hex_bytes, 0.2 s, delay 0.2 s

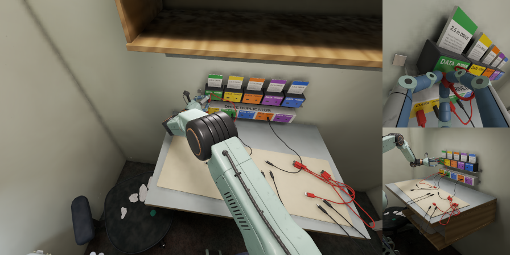R 88 534 650, 68 -1 73, 73 3 -68, 9, tips 0 -16 147, 10 2 144, -11 2 144. Base. Head 8 50. Camera 1555, 0 76 65, 100 0 0

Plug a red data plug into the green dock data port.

8058038067F6804802E368007E47FD800800800800800800800800800800800
